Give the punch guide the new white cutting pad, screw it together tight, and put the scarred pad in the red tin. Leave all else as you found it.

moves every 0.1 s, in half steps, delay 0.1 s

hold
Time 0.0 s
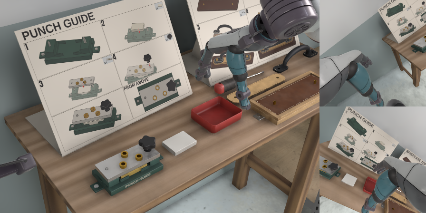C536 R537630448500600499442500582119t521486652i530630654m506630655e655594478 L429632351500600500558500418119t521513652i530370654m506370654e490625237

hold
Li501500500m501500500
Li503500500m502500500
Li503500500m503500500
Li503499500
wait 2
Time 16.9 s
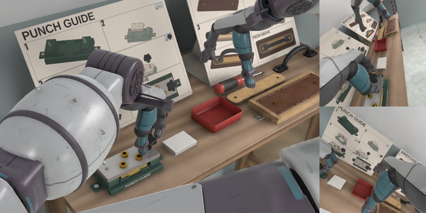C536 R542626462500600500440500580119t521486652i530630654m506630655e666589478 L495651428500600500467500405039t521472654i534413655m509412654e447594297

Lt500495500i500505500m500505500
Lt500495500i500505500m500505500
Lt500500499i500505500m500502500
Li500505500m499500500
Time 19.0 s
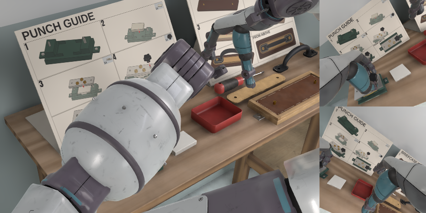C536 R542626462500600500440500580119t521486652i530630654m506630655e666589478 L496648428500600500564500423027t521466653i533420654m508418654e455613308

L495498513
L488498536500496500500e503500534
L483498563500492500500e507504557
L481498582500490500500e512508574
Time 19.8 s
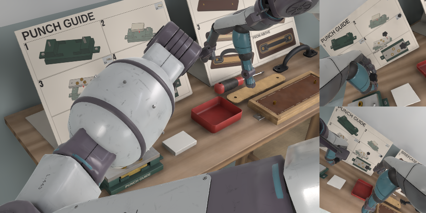C536 R542626462500600500440500580119t521486652i530630654m506630655e666589478 L490651448501600499570499429027t521466653i533420655m508418655e459615326

L498556505
L500542500503496501500m500509497
L501524497t501487497i499506499m500507498
hold
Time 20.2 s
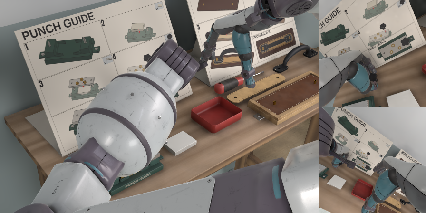C536 R542625462500600500440500580119t521486652i530630654m506630655e666589478 L489662451500600500574499432027t521466653i534420654m509418654e462620327

L500502500
hold
hold
Lt500494499i499503499m500503499
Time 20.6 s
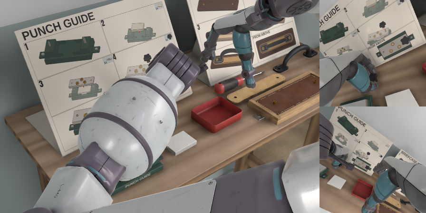C536 R542625462500600500440500580119t521486652i530630654m506630655e666589478 L489663450500600500574500433027t521466653i534420655m509418654e463621327

L500500500t501500500i500499500m500500501
Lt500501500m500499500
Li500499500
Lt500501500i500499500m500499499
Lt500501500i500498500m500498500
Lt500505500i500494500m500494500
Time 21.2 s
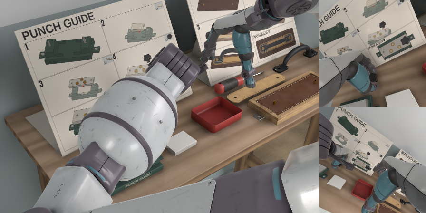C536 R542626462500600500440500580119t521486652i530630654m506630655e666589478 L489663450500600500574500433031t521469653i534418655m509416654e463621327

Lt500508500i500490500m500491500
L500488500500502500500t501510500i500489500m500490500
L499472498t501510500i500489500m500490500
L497454484500506500500t500511500i500489500m500490500
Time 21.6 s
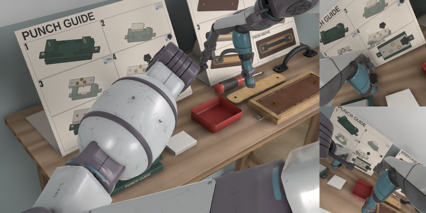C536 R542626462500600500440500580119t521486652i530630654m506630655e666589478 L489661450500600500573500432050t521477653i534407655m509406655e462620327

L494444459500510500500t500511500i500489500m500489500e471466463
L488454433499512498500t500509500i500492500
L484480410499514498500
L485500401499514498500
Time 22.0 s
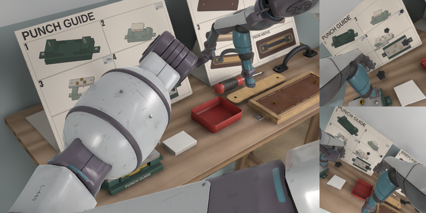C536 R542626462500600500440500580119t521486652i530630654m506630655e666589478 L488652440500600500568500427074t521489654i534395655m509394655e457614320

L484504406499512498500
L488504422499510498500e483464411
L491504443499508498500
L495502467
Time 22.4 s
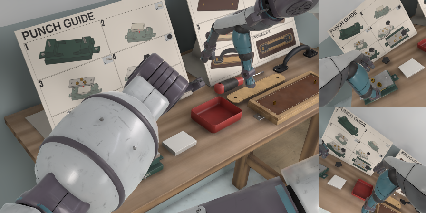C536 R542625462500600500440500580119t521486652i530630654m506630655e666589478 L485652422500600500562500421076t521490654i534395655m509394655e453608298

hold
hold
hold
hold
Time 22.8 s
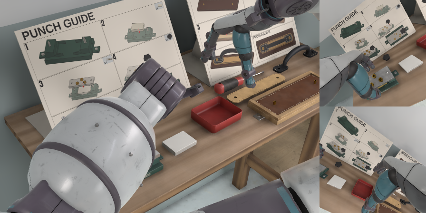C536 R542626462500600500440500580119t521486652i530630654m506630655e666589478 L485652419501600500561500421076t521490654i534395655m509394655e452606293

hold
Ri498500500m500490500
Ri496500500m500463493
Ri493500499m501435468
Ri494500499m502439450
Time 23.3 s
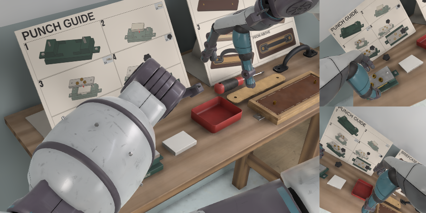C536 R542626462500600500440500580116t521486652i528629654m506616654e666589478 L485652419501600500561500421076t521490654i534395655m509394655e452606293

Rm504464448
Rm502488469
hold
Rm500499496
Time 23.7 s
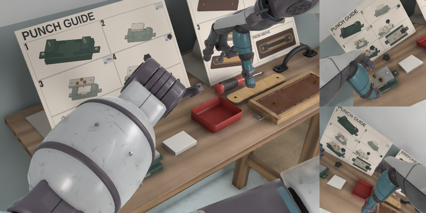C536 R542625462500600500440500580086t521486652i522629653m509555597e666589478 L485652419501600500561499421076t521490654i534395655m509394655e452606293

hold
Ri499498501
Rt500503501i499489502 L500510500t500496500i500503500m500504500
Rt500507501i500485502 L500524500499500503500t500495500i500504500m500505500
Rt500510501i500485501 L500532500i500504500m500505500
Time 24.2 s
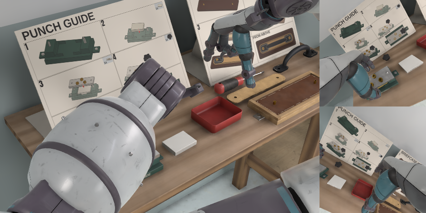C536 R542625462500600500440500580083t521487652i521626654m509554593e666589478 L485653419501600500561500421075t521490654i534395655m509394655e452606293

Rt500511501i500489500 L500530500t500496500i500505500m500505500
Rt500510500i500490500 L500520500t500496500i500505500m500505500
Rt500510500i500490500 Li500505500m500505500
Rt500511500i500489500 Lt500496500i500505500m500505500
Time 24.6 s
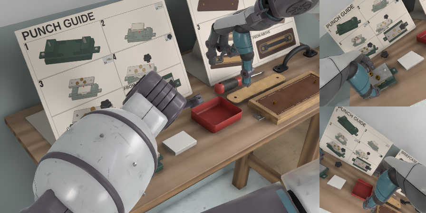C536 R542626462500600500440500580062t522499653i521608655m509554593e666589478 L485659419500600499561500421063t522484654i534401655m509401655e454609293

Rt500511500i500489500 Lt500496500i500506500m500505500
Rt500511500i500495500 Lt500496500i500506500m501500500
Rt500510500i500496500 L500500500t500496500i500501500m500499500
Rt500503500i500499500 Lt500496500
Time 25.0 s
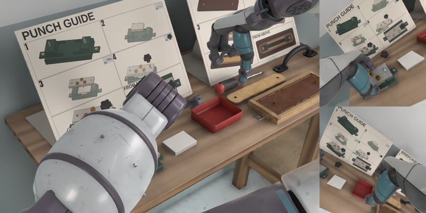C536 R542626462500600500440500580042t522513653i522596655m509554593e666589478 L485659420500600500561500421054t522480654i534406655m509405655e454609293

Rt500505500i501490499m500500499 Lt500495500
Rt500499500i500499500m500501500 L500498500t500495500
Rt500503500 L500494500t500494499i499506499m500504499
Rt500504500i500499500m500500501 L500488500t501484497i499512498m500510498
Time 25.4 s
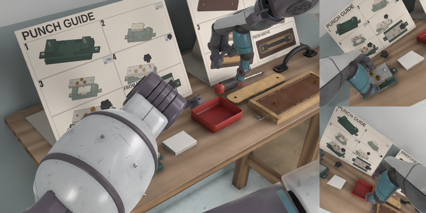C536 R542626462500600500440500580033t522518653i522590654m509554592e666589478 L485659419500600500561500421052t522476654i534405655m509404655e454609293

Rt500504500i500501500 L500480500t502473493i498517497m500515496
L500476500t502472493i498517497
L500472500t502471493i498518497m499515496
L493476499502510499500e490476487
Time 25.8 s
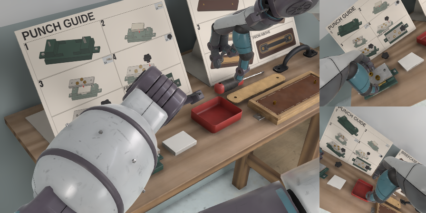C536 R542626462500600500440500580032t522522653i522593655m509554593e666589478 L485656420500600500561500421048t522475653i534406655m509406654e453608293

L480486496504524498500e487460467
L471496494506534499500t502470492m500514496
L470500492506538499500
L471500494505538497500
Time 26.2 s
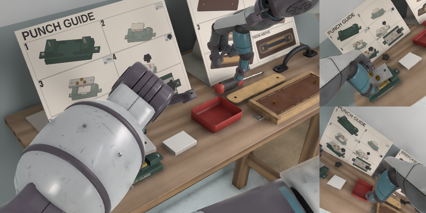C536 R542626462500600500440500580032t522522653i522593655m509554593e666589478 L482653419500600502549502413048t521475653i534407655m509407654e451602287

L470500497507538497500
L469500495507538497500
L468498493507538497500
L469498495507536497500
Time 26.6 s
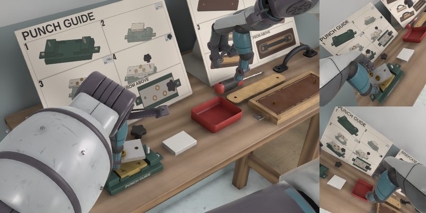C536 R542626462500600500440500580032t522522653i522593655m509554593e666589478 L476653418502600505523505403048t521475653i534407655m509407654e450594279

L469498495507536497500
R484504490e477502502 L469500495505538497500
R460510472e447508505 L467498496506538499500
R436518453502498499500e416518504 L467500496507536497500
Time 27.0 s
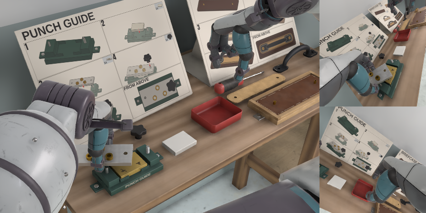C536 R541626461500600500440500580032t522522653i522593655m509554593e665589478 L469653417505600508496509400048t521475653i534407655m509407654e449588275

R419522441e395528498 L467500496507536497500
R412524435e386530492 L467498496505538497500
R412524435e383528486 L470498497505538497500
R412524435e388526482 L470500497505536497500
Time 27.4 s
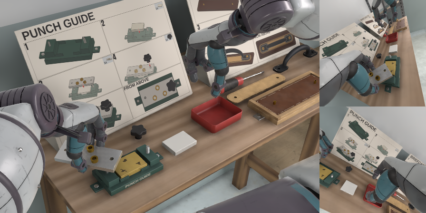C536 R525630450500600500440500580032t522522653i522593655m509554593e645594478 L463653416509599511470513406048t521475653i534407655m509407654e448586275

R411524433500498500500e390524477 L470500497505536497500
R412526435e393524470 L470496497506538499500
R415534436e400526465 L471500496506538499500
R421544440e414528463 L471506496504532498500
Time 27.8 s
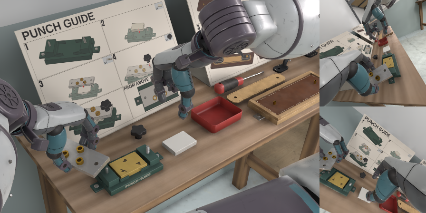C536 R507635436501600500439501579032t522522653i522593655m509554593e621599473 L457653415513598513446518418048t521475653i534407655m509407654e448590279

R431556446e429530462 L477516498502524499500
R447558458 L484528499502514499500t504470492
R464544470501498502500 L494538501e501512513
R479526483 L498530501
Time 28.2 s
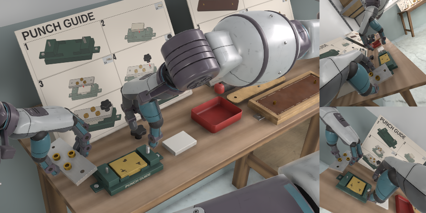C536 R492646425501600500439501579032t522522653i522593655m509554593e605605465 L452656415517598513432521430048t521475653i534407655m509407654e449594285

L502512499
hold
hold
R499504498 L500500500
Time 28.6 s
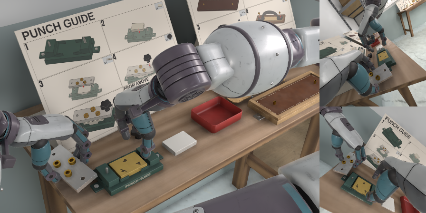C536 R489650423501600500439500579032t522522653i522593655m509554593e603607463 L452660415517598513432521430048t522475653i534407655m509407654e449595286

R490518493
R483534488500502500500
R480548485e484520481
R482552486501502502500e489520481
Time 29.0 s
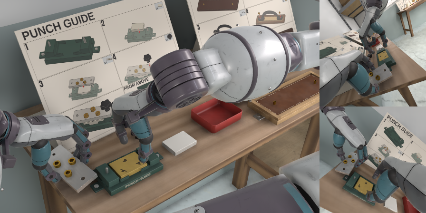C536 R487653421500600500439500579032t522522653i522593655m509554593e601609462 L452660415516598513432521430048t522475653i534407655m509407654e449595286

R489544492499502503500e496518486
R496532497
hold
Ri500502500
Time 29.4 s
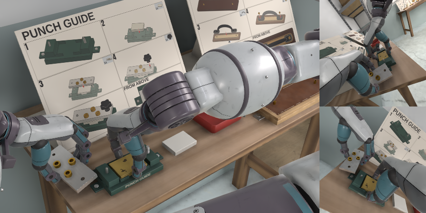C536 R484661419499600500440500580032t521521653i522592654m509554593e600613459 L452660414516598513432521430048t522475653i534407655m509407654e449595286

R501512502
hold
Rt500502500i500500501
R501506502t500506500i500496501
R501502502
Rt500506500i501494500
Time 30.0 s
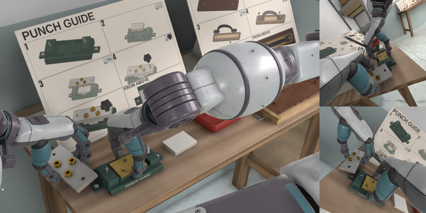C536 R485661419499600500440499580031t521522654i522593655m509554593e600613459 L452660414516598513432521430048t522475653i534407655m509407654e449595286

Rt500506500i501492500
Rt500505499i501495499m500500499
Rt501510498i501491498m500500497
Rt501513497i502487497m500499496
Rt501514498m500500496
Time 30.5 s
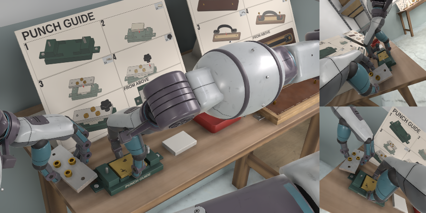C536 R485661419499600500440500580028t521524653i522590655m509554591e600613459 L452660415516598513432521430048t522475653i534407655m509407654e449595286

R500502500m500500496
R502498499t501513498m500500496
R500492500
R500484500m500500496
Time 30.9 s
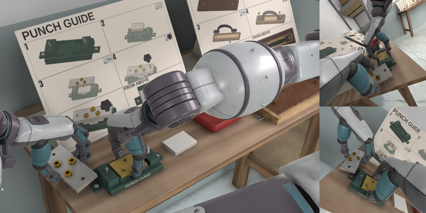C536 R485661419499600500440500580027t522525653i522590655m509554586e600613459 L452660415516598513432521430048t522475653i534407655m509407654e449595286

R500474500
R503460501500498500500m500500496
R504450505500494500500e501472517
R517454517500482500500m500501497
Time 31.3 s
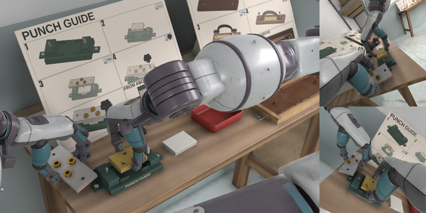C536 R485654420499600500439500579027t521525653i522590655m509554582e599611460 L452660415516598513432521430048t522475653i534407655m509407654e449595286

R531466529500470500500
R545482539499464498500
R549494543499462498500m500501499e587472545
R549500543498462501500e592472541
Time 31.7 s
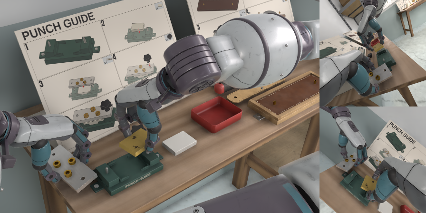C536 R492648426500600500424500565027t521525653i522590655m509555580e609605467 L452660415516598513432521430048t522475653i534407655m509407654e449595286

R547500544498462501500e594472535
R549500543497462499500e591474530
R550502545497464499500e590472526 Lt502470492i499517496
R550502545498464501500e587470521
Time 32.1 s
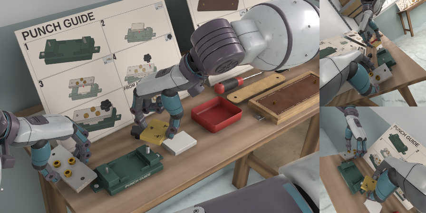C536 R502648435500600500409500541028t521525653i522590655m509556579e627599475 L452660415516598513432521430048t522475653i534407655m509407654e449595286

R550500545498462501500e584466518
R549500543497462499500e578466516
R549500543497464499500e572466513
R549500543498464501500e569464510
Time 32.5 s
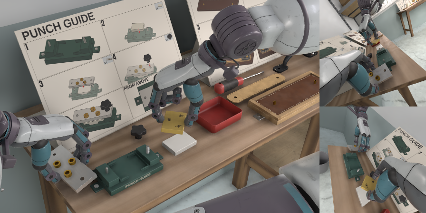C536 R512649444500600500401500516028t521525653i522590655m509556579e644592479 L452660415516598513432521430048t521475653i534408655m509407654e449595286

R550500545498462501500
R550502545497462499500
R548500546497462499500
R549502543497462499500
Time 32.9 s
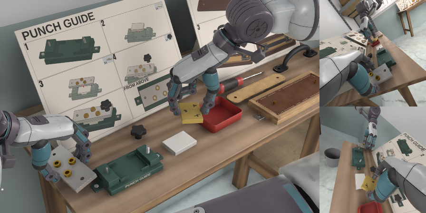C536 R522648453499600500401500489028t521525653i522590655m509556579e658585481 L452660415516598513432521430048t521475653i534408655m509407654e449595286

R550502545497464499500
R549500543499464498500
R549500543499462498500
R547504544497462499500
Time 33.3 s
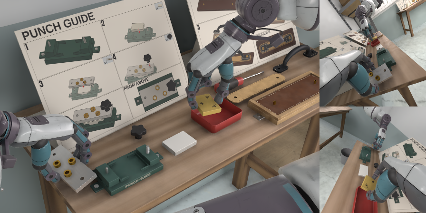C536 R532648462499600500407500463028t521525653i522590655m509556579e666582480 L452660415516598513432521430048t521475653i534408655m509407654e449595286

R544510541497464499500e512500497
R533524529499468498500
R519530517499474498500
R509526505499486498500
